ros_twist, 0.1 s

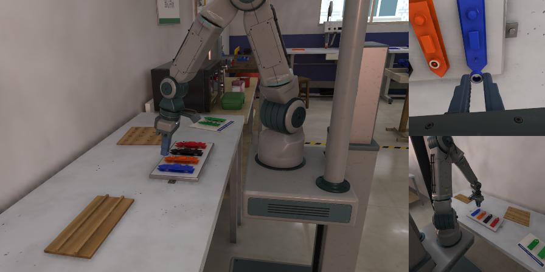R 444 37 86, 21 0 -98, 2 100 0, 16. Base. Camera 127 945 499, 18 -92 -36, -98 -18 -3

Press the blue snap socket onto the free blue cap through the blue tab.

twist: {linear: {x: -0.001, y: 0.001, z: -0.056}, angular: {x: 0.00, y: 0.00, z: 0.00}}
gripper: {position: 0.000}
cmd_vel: {linear: {x: 0.000, y: 0.000}, angular: {z: 0.00}}
